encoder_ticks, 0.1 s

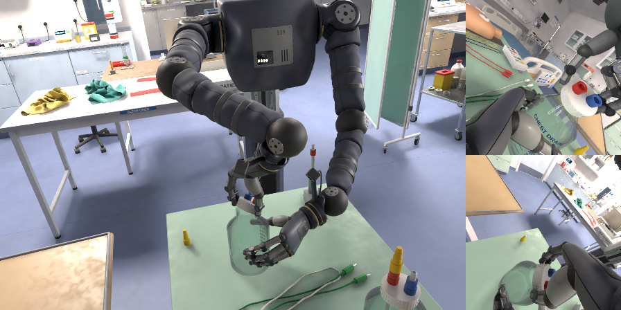R joints 85 14 -100 56 97 -115 -172, 553 -165 177, 0 0 -100, -81 -59 0, 52, tips 15 13 124, 24 78 125, 7 82 126, -10 43 56, -22 42 51. L joints 31 0 -40 54 105 -35 -12, 558 -158 82, -27 -93 -26, -96 28 0, 94, tips 15 11 123, 21 -98 125, 4 -98 125, -13 -98 122, -27 -94 107. Torso joints 768. Base. Camera 1173 -233 652, -87 7 -48, 12 99 -8
3013,2203,910,2689,3147,744,86,52,15,13,124,24,78,125,7,82,126,-10,43,56,-22,42,51,2403,2044,1588,2657,3240,1647,1917,94,15,11,123,21,-98,125,4,-98,125,-13,-98,122,-27,-94,107,768,0,0,2048

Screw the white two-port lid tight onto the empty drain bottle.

2998,2209,935,2702,3118,738,90,59,15,9,124,24,82,125,7,86,126,-10,43,56,-21,42,51,2402,2043,1591,2652,3243,1644,1910,79,14,-13,127,21,-87,128,4,-88,125,-12,-94,122,-27,-94,107,771,0,0,2048
